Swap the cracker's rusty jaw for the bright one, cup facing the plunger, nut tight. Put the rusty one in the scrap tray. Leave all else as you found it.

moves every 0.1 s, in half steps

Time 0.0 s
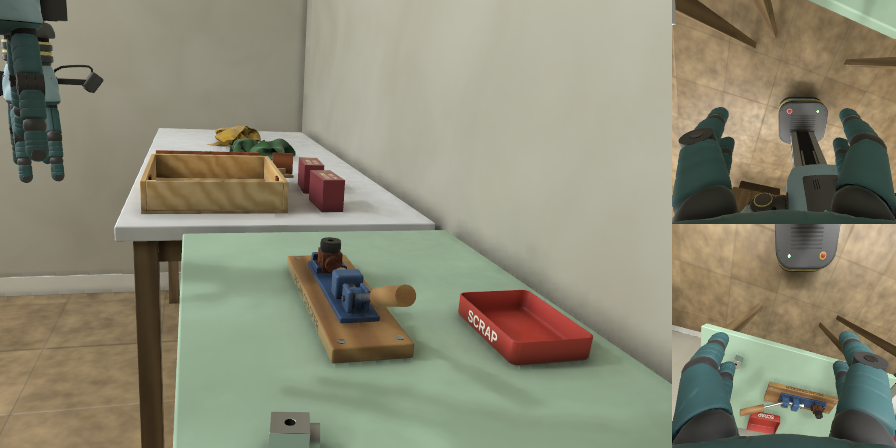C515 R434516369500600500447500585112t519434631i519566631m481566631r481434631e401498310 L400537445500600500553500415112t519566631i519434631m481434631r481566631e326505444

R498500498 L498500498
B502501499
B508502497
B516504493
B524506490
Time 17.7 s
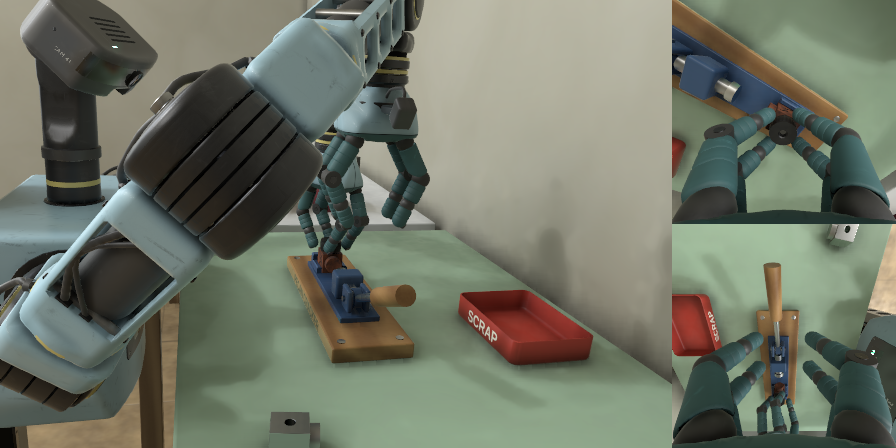C515 R513536401500600500403500475043t519471631i519530631m481530631r481470631e485514337 L503561453500600500429500570017t519516631i519483631m481483631r481517631e465532514

hold
hold
L498498500500498500500t500495500i500504500m500506500r500495500
L498498500500496500500
L496500500500492500500t500495500i500505500m500506500
L496500500500490500500t500495500i500505500m500501499r500495500
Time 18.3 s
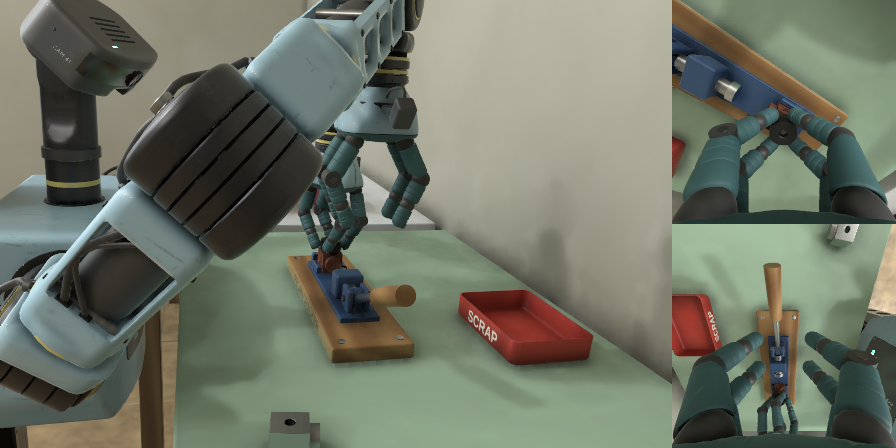C515 R513536400500600500403500475043t519471631i519530631m481530631r481470631e485514337 L503561453499600500427500568008t519511631i519487631m481487632r481513631e465532514

L496500500500484500500t500495500i500504500m500500499r500495500
L498498500500474500500t500495500i500505500r500501500e494490500
L498498500500440500500t500495500i500505500r500501500
L498498500500404500500t500499499i500501499m500503499r500497499
L498498500500378500500t500495497i500507496m500510496r500490496
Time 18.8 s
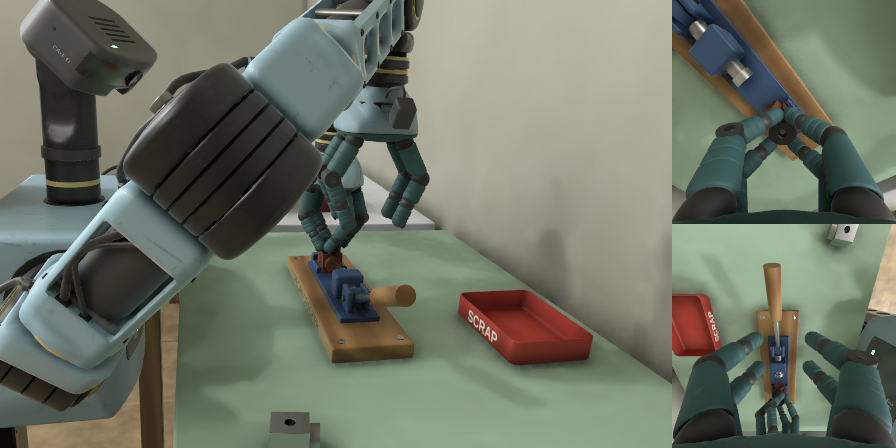C515 R513536400500600500403500475043t519471631i519530631m481530631r481470631e485514337 L503561453499600500406500535000t519506631i519491631m481485631r481511631e464530514

L498498502502368500500t500492495i500513493m500516493r500483493e484474497
L498498500502366500500t500488494i500517491m500521491r500480490
L496496500500364500500
L496496500500364498500e480470498
L496496502500364498500i500515492
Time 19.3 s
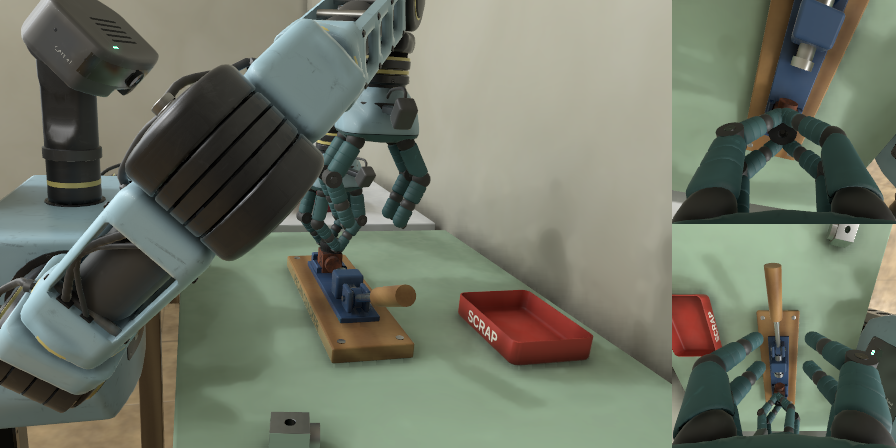C515 R513536400500600500403500475043t519471631i519530631m481530631r481470631e485514337 L503561453500600500420500440000t520502629i519495629m481491630r481506630e460525513

L496494502500364500500r500484492
L496494502500364500500e479470492
L494494502500364500500
L494494502500364500500
L494494502500364500500e477468488
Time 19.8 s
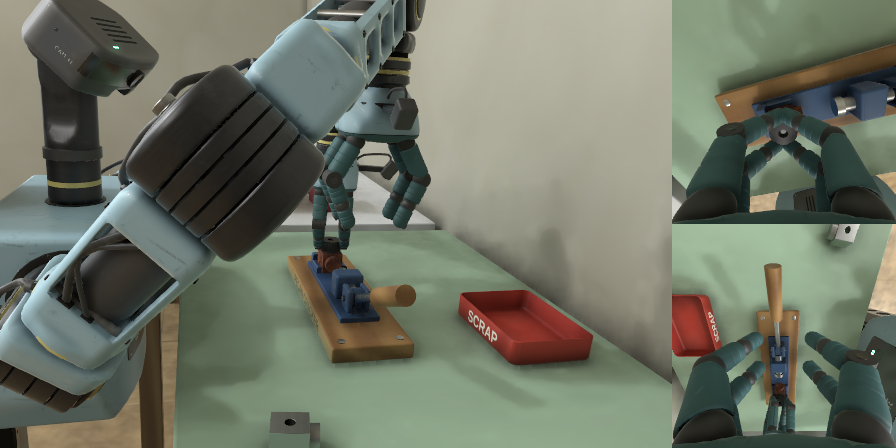C515 R513536400500600500403500475043t519471631i519530631m481530631r481470631e485514337 L504561453499600500507500400000t520502629i519495629m481492629r481506630e456518512

L494494501500364500500
L492494501502364500500
L492494501502364500500e474468480
L492494501502364500500e474466478
L494494500502364500500e472466476
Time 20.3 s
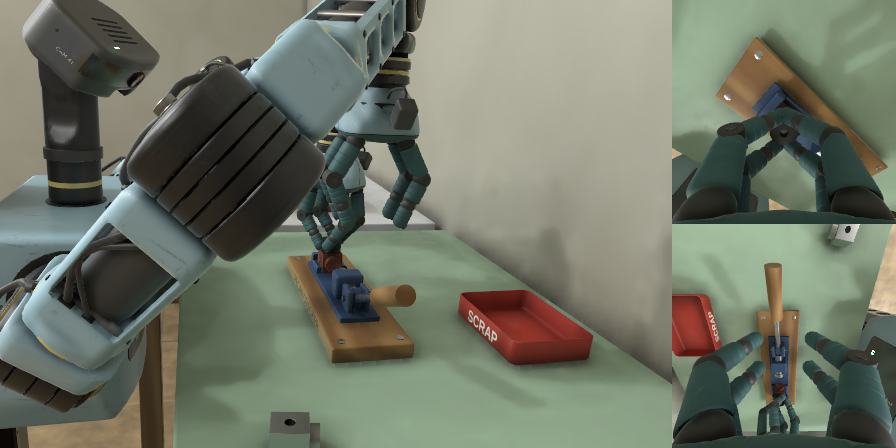C515 R513536401500600500403500475043t519471631i519530631m481530631r481470631e485514337 L504561453499600500583500444000t520502629i519496629m481493629r481506630e451511508

L494494500500364500500
L494494499500364500500
L494494499502364500500
L494494499502364500500e484480477
L494494499502364500500e491488487
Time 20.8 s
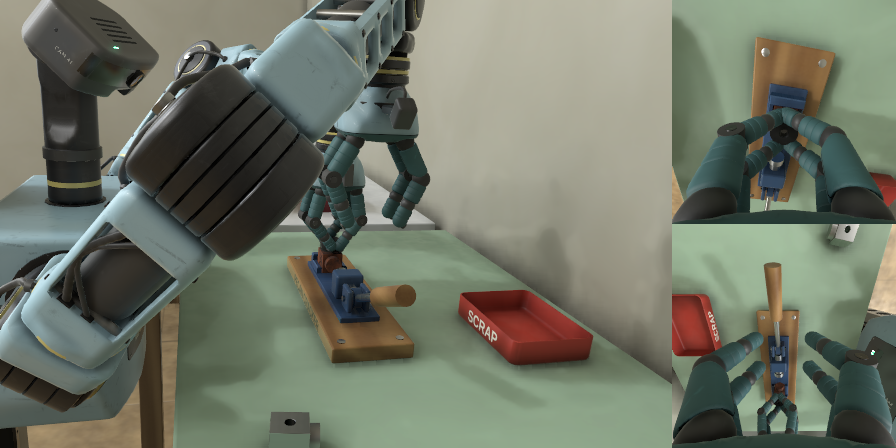C515 R513536401500600500403500475043t519471631i519530631m481530631r481470631e485514337 L503561453500600500587500549000t520502629i519496629m481493629r481506630e446505504

L494494500500366500500e495494492
L494494500500366500500e500498496
L494492499500364500500e502502498
L494492499500364502500e497496492
L494492500500372502500
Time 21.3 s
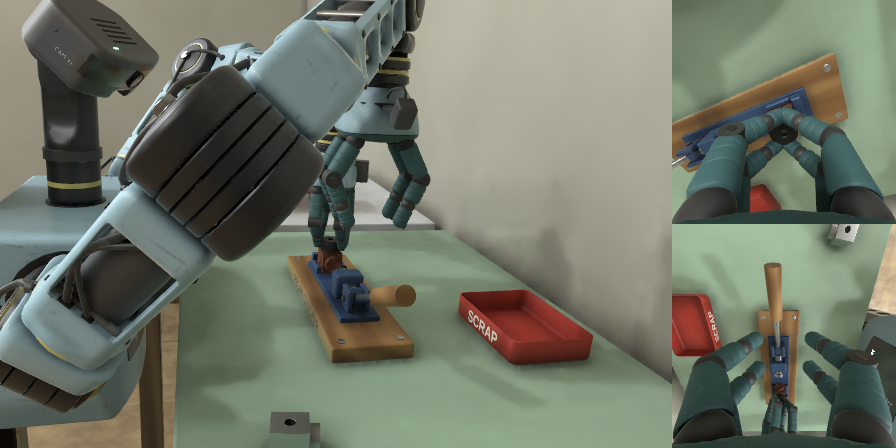C515 R513536401500600500403500475043t519471631i519530631m481530631r481470631e485514337 L503561453500600500506500600000t520502629i519496629m481493629r481506630e445505503

L494492500500408500500
hold
L496494498500484500500
hold
hold
hold
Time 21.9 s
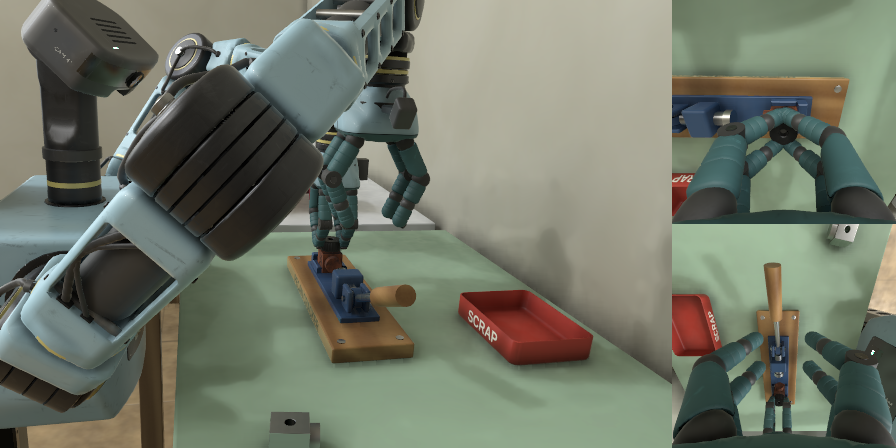C515 R513536401500600500403500475043t519471631i519530631m481530631r481470631e485514337 L503561453500600500475500597000t520501629i519496629m481492630r481506630e443503500

L496494500500504500500t499494497i500512493m500513493r500485492
L494494500500506500500t499502500i500503498m500505498r500495497
L496494500500516500500t499512502i500492501m500495501r500506500
L496494498498530500500t499515503i500488502m500491502r500510501
L496494498498566500500t499515502i500488502m500490501r500511501
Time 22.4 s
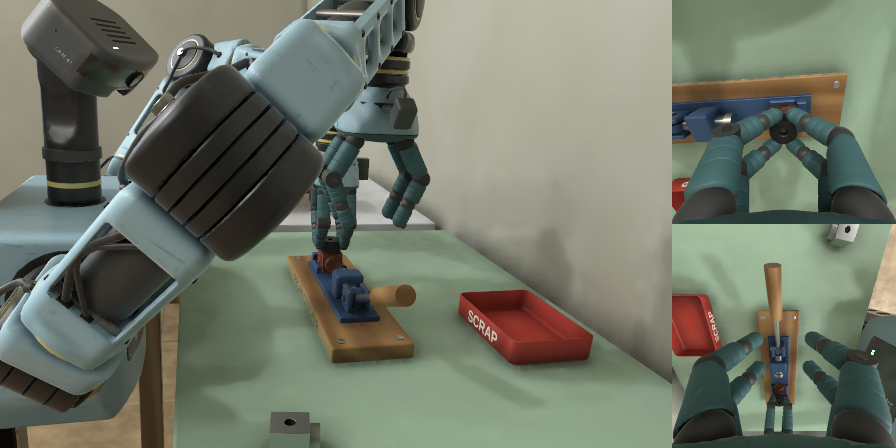C515 R513536401500600500403500475043t519471631i519530631m481530631r481470631e485514337 L503560453500600500486500599008t519513631i519489630m481488631r481512631e443503501

L494496499500602500500t499511501i500489501m500490501r500510501
L496500500500628500500t500503500i500495500r500507500
L498502502500636500500t500499500i500499500m500499500r500501500
L500502502500638500500m500502500r500498500e528530524
L498500500500638500500i500502500
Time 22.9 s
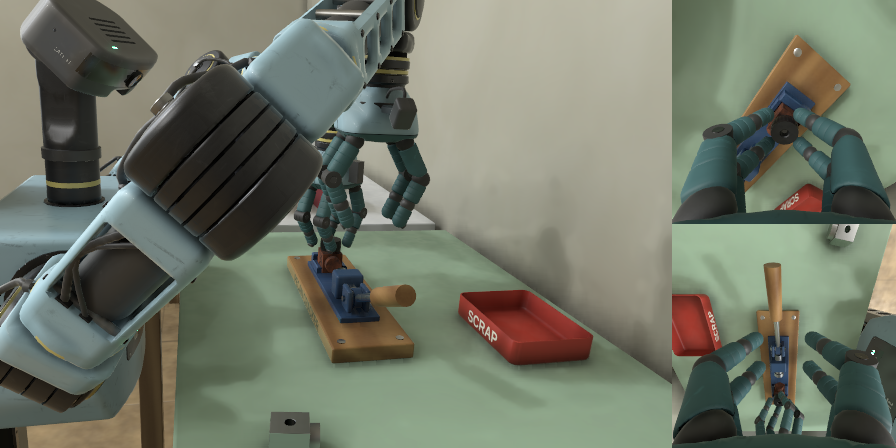C515 R513536401500600500403500475043t519471631i519530631m481530631r481470631e485514337 L503560453500600500571500570019t519517631i519482631m481482631r481518631e449509507

L498498498500638500500
L498500500500638500500
L498500502500638500500
L498500502500638498500e523530514
L498500500500638498500
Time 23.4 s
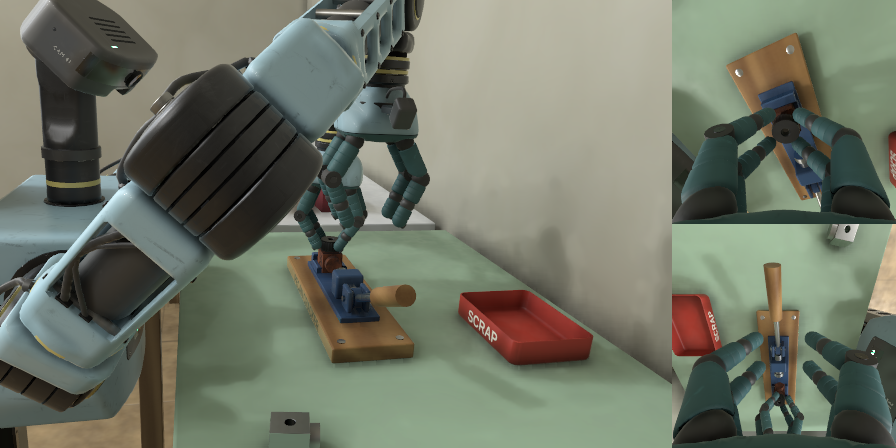C515 R513536401500600500403500475043t519471631i519530631m481530631r481470631e485514337 L503560453500600500597500476018t519517631i519483631m481483631r481517631e454516511

L498500500500638498500
L498500500500640500500
L498500500500640500500e521528506
L498500500500638500500
L498500500500638500500
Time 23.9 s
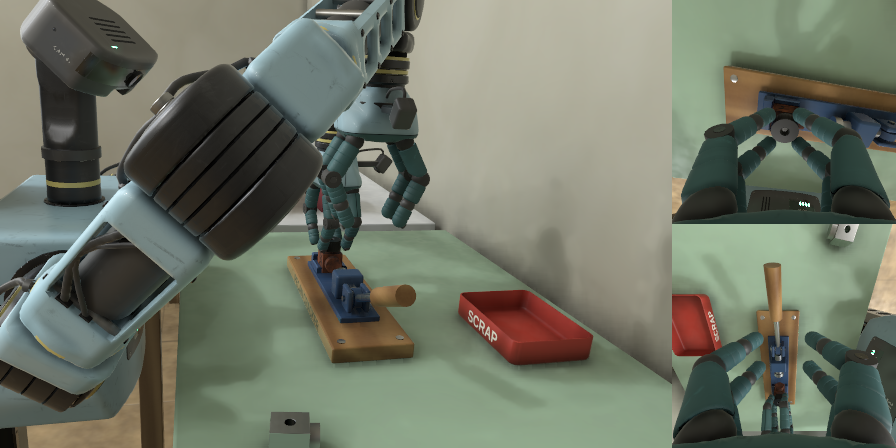C515 R513536401500600500403500475043t519471631i519530631m481530631r481470631e485514337 L503560453500600500530500405017t519517631i519483631m481483631r481517631e459522513

L496500500500638500500
L498500500500638500500e518526502
L498500500500638500500
L498500500500638500500e504506500
L498500500500638500500e502502500
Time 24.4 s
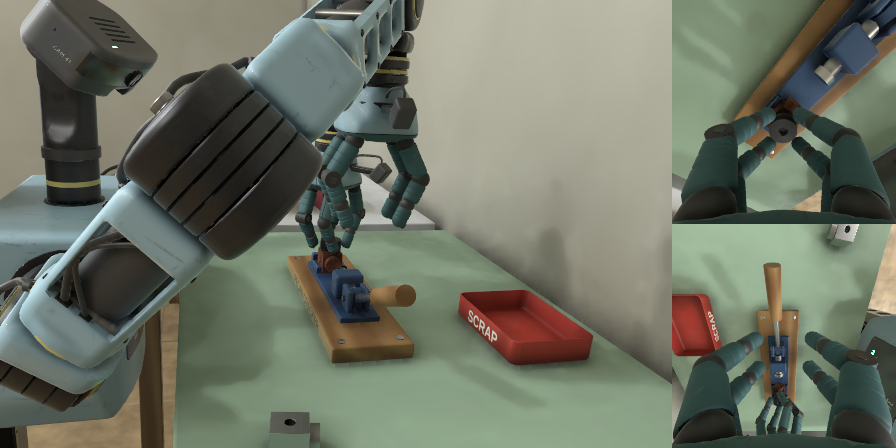C515 R513536401500600500403500475043t519471631i519530631m481530631r481470631e485514337 L503561453500600500434500425017t519517631i519483631m481483631r481517631e462528514

L498498500500638500500e496494498
L498498500500638500500
L498500500500640500500e500500500
L498500500500640500500
L498500500500638500500e506508500
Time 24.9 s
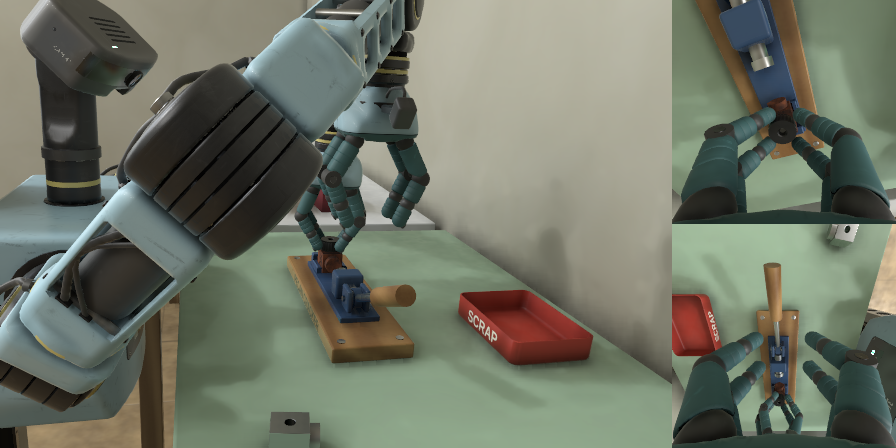C515 R513536401500600500403500475043t519471631i519530631m481530631r481470631e485514337 L503561453500600500402500517017t519517631i519483631m481483631r481517631e462527514

L498500500500638500500
L498500500500630500500
L498500500500594500500
hold
hold
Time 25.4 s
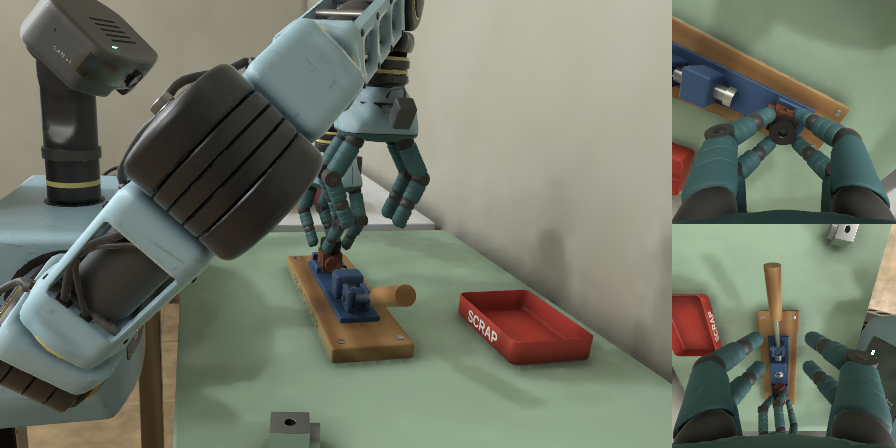C515 R513536401500600500403500475043t519471631i519530631m481530631r481470631e485514337 L503561453500600500436500577017t519517631i519483631m481483631r481517631e465531514

hold
L498498500500500500500
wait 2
L498500500500498500500t500495500i500505500m500505500r500495500
L498500500500496500500
L498500500500492500500t500495500m500505500r500495500
L498498500500490500500t500495500i500505500m500501500r500495500
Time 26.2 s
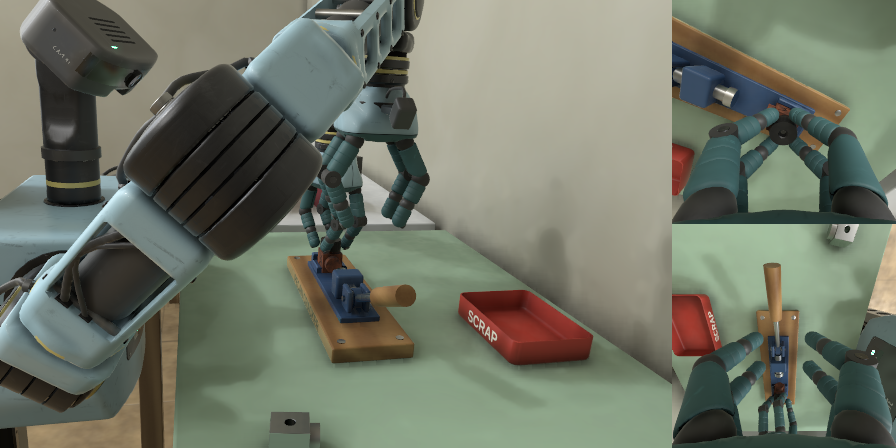C515 R513536400500600500403500475043t519471631i519530631m481530631r481470631e485514337 L503561453500600500436500577009t519512631i519488631m481486632r481513631e465531514

L498498500500484500500t500495500i500505500r500494500
L498498500500474500500t500495500m500500499
L498500500500440500500t500495500i500505500r500493499e490484501
L498500500500404500500t500496500i500505500r500493499
L498498500500376498500t500496498i500507497m500509497r500491496
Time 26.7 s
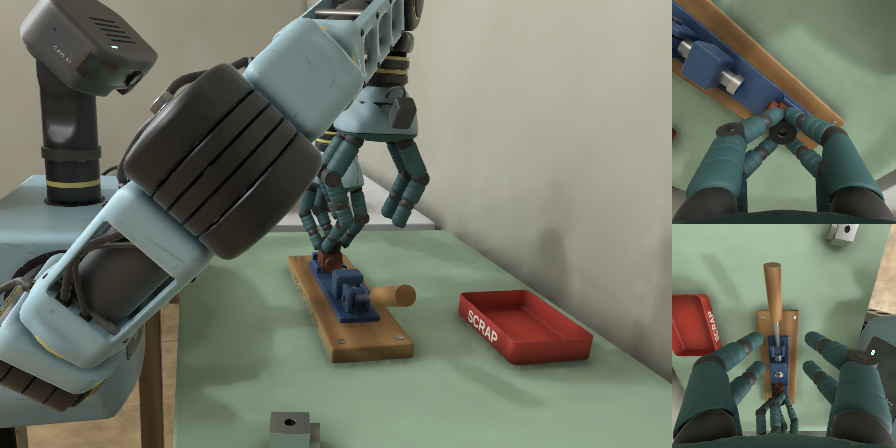C515 R513536401500600500403500475043t519471631i519530631m481530631r481470631e485514337 L503561453500600500415500553000t519507632i519492632m481485631r481509632e463529513

L498498500500366498500t500490495i500515493m500518494r500483492e482474500
L498498500500362498500t500486492i500521488m500523490r500478488
L498498500500360500500t500487493i500520489
L496496500500360500500t499490495e480470496
L496496502500362500500i500518490
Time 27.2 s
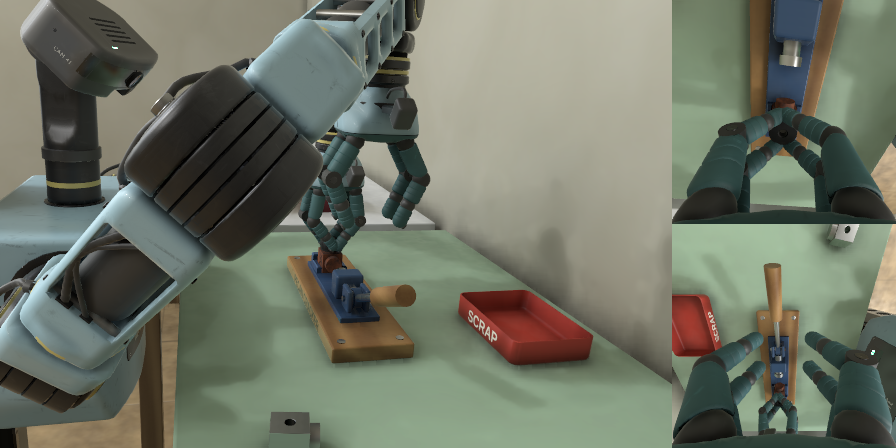C515 R513536400500600500403500475043t519471631i519530631m481530631r481470631e485514337 L503561453500600500410500456000t520502629i519495630m481492630r481506631e460524513

L496496502500362498500
L496496502500362498500e477470492
L496496502500360498500
L494496502500360500500
L494496502500360500500e477468488
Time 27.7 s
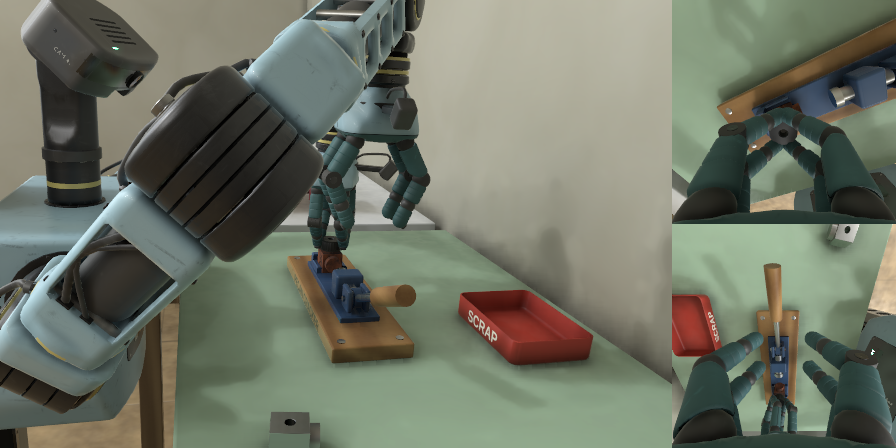C515 R513536400500600500403500475043t519471631i519530631m481530631r481470631e485514337 L503561453500600500491500400000t520503629i519495630m481492630r481506631e455517511

L494494502500362500500
L494494500500362500500
L494494500500362500500e474468480
L494494500500362498500
L494494500500362498500
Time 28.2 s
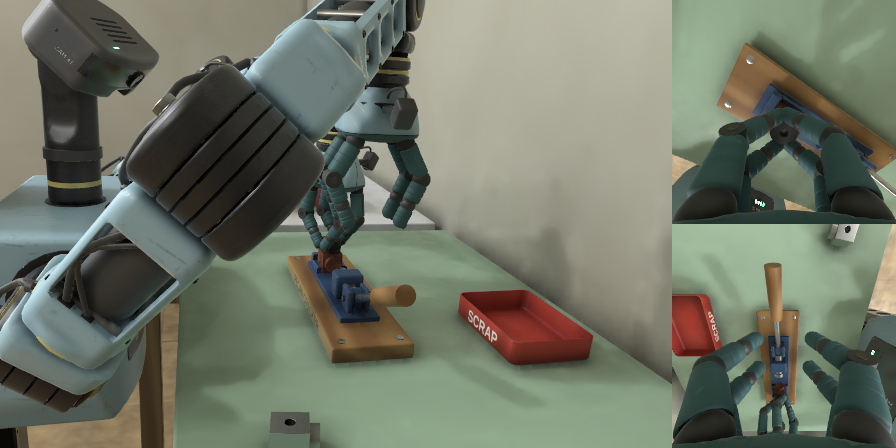C515 R513536401500600500403500475043t519471631i519530631m481530631r481470631e485514337 L503561453500600500580500440000t520503630i519495630m481493629r481506631e450511508

L494494500500362500500e472466472
L494494500500362500500
L494494500500360500500e482476475
L494494500500360500500t499490495m500515492e493490489
L496494500500362500500e500496494
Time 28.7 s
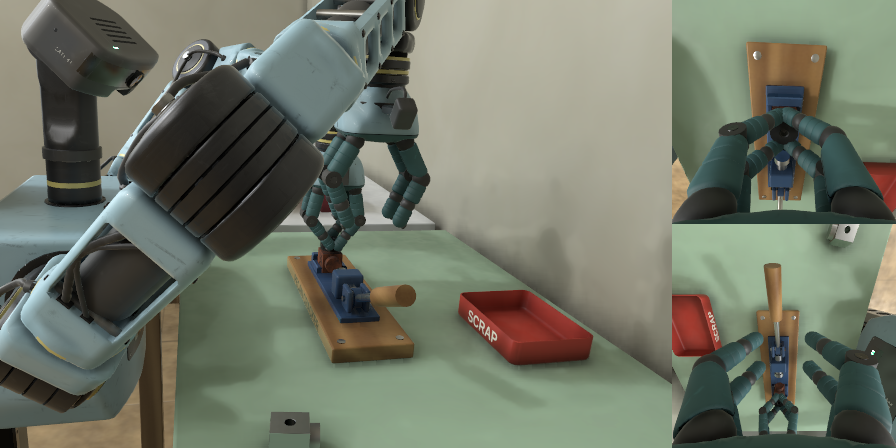C515 R513536400500600500403500475043t519471631i519530631m481530631r481470631e485514337 L503561453500600500593500537000t520503630i519495630m481493629r481506631e445505503

L494494500500362500500e502500496
L494494500500362500500e504502498
L494494500500362500500e500498496
L494494500500362500500e500496494
L494494500500368500500
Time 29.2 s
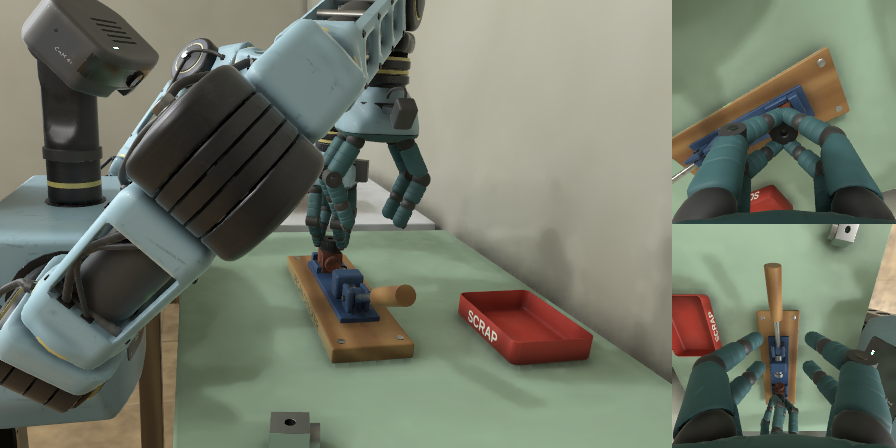C515 R513536400500600500403500475043t519471631i519530631m481530631r481470631e485514337 L503560453500600500517500599000t520503630i519495630m481493630r481506631e445505503

L496494500498406500500
L496494500498450500500
Lm500516492
hold
hold
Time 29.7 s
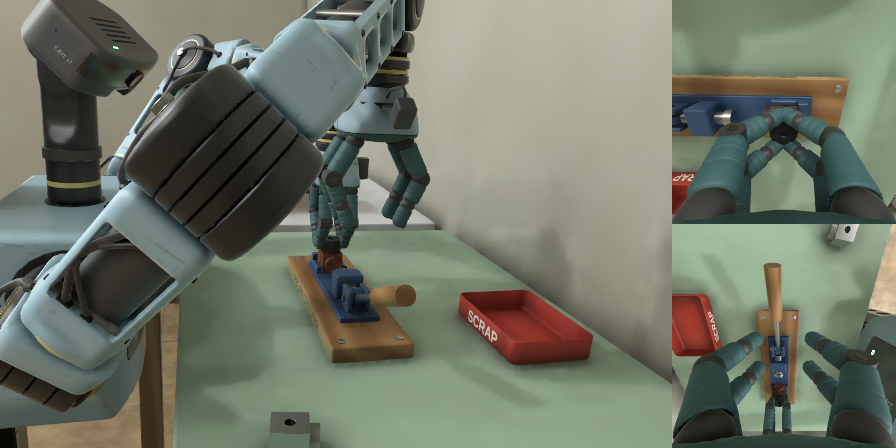C515 R513536400500600500403500475043t519471631i519530631m481530631r481470631e485514337 L503560453500600500475500597000t520502630i519495630m481493630r481505631e443503501

L496494500500502500500
L496494500500506500500t499496497i500511494m500510495r500488493
L496494500500516500500t499506500i500498499m500499499r500501498
L496494500500532500500t499513501i500489500m500491501r500510500
L496494500500566500500t499514502i500488500m500490501r500511500
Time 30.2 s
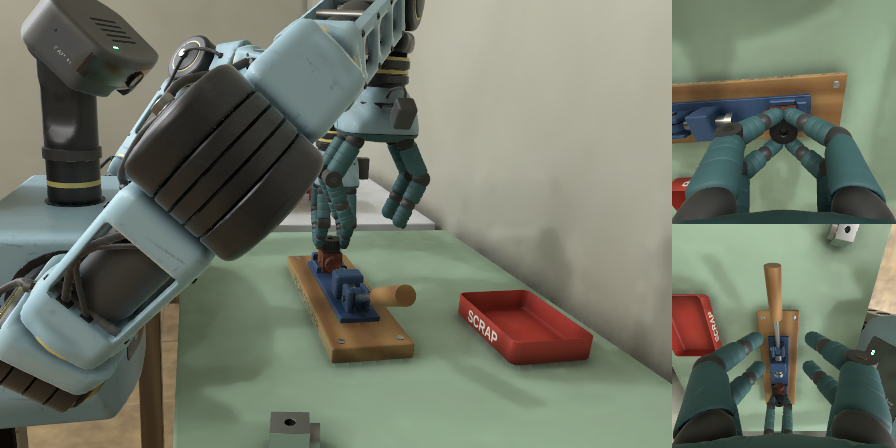C515 R513536400500600500403500475043t519471631i519530631m481530631r481470631e485514337 L503560453500600500487500599004t519510630i519490630m481490630r481510631e444504502

L496496500500602500500t499513502i500489501m500489502r500510501
L496498500500626500500t499507501i500492501m500492501r500508500
L498500500500636500500t500501500i500498500m500497500r500502500
L498500500500638500500i500501500m500501500
L498500500500638500500t500498500r500498500e526530520
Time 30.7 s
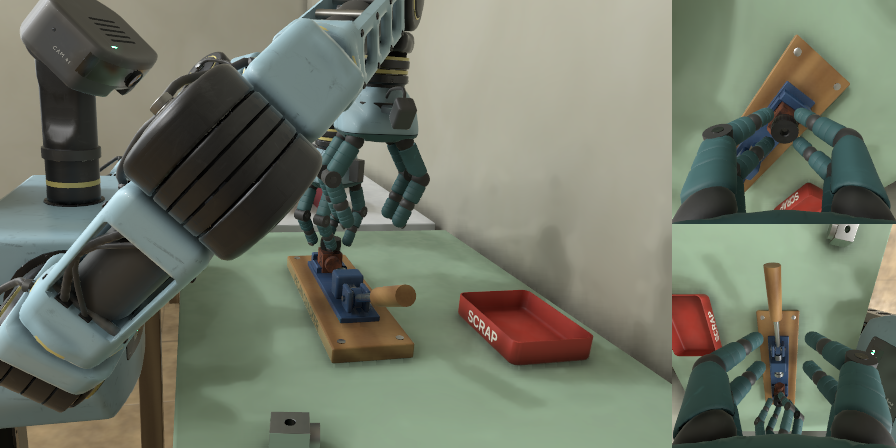C515 R513536401500600500403500475043t519471631i519530631m481530631r481470631e485514337 L503560453500600500571500570020t519518631i519482631m481482631r481518631e450510507

L498500500500638500500
L498500500500638498500t500499500
L498500500500638498500
L498500500500638500500e523530512
L498500500500638500500
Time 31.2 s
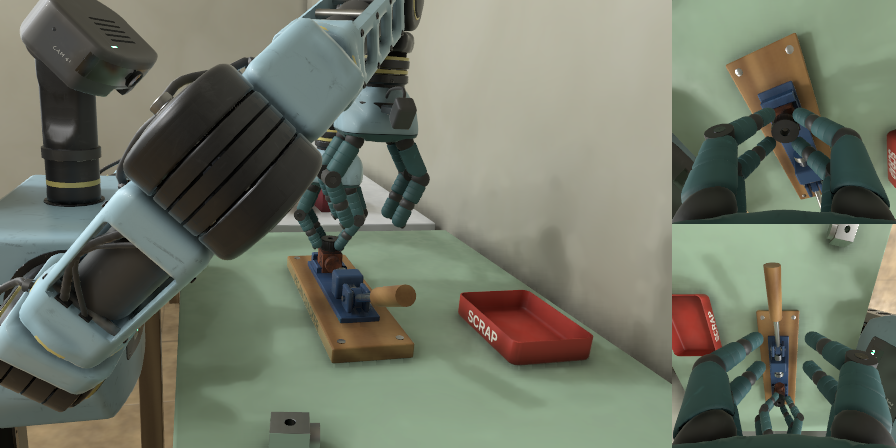C515 R513536401500600500403500475043t519471631i519530631m481530631r481470631e485514337 L503560453500600500597500476018t519517631i519483631m481483631r481517631e455517511

L498500500500638500500
L498500500500638500500
L498500500500638500500e521528506
L498500500500638500500
L498500500500638498500
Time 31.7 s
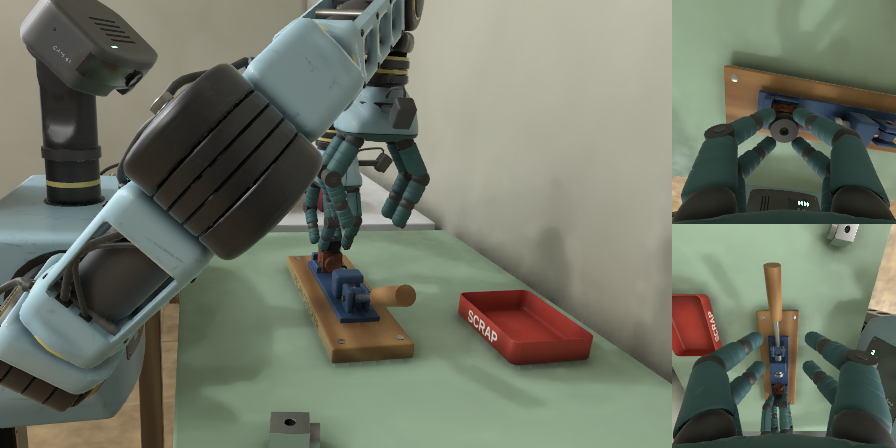C515 R513536401500600500403500475043t519471631i519530631m481530631r481470631e485514337 L503560453500600500530500405018t519517631i519483631m481483631r481517631e459523513

L498500500500638500500
L498500500500640500500e516526503
L498500500500640500500e506510500
L498500500500638500500
L498498500500638500500e500500500
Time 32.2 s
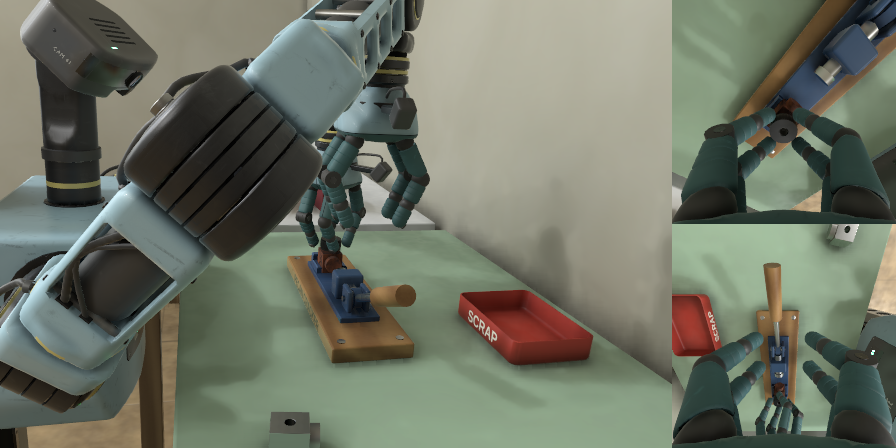C515 R513536400500600500403500475043t519471631i519530631m481530631r481470631e485514338 L503560453500600500434500425018t519517631i519483631m481483631r481517631e462527513

L498500500500638500500e502502500
L498500500500638500500e498494500
L498500500500638500500e500500500
L498498500500638500500
L498500500500638500500
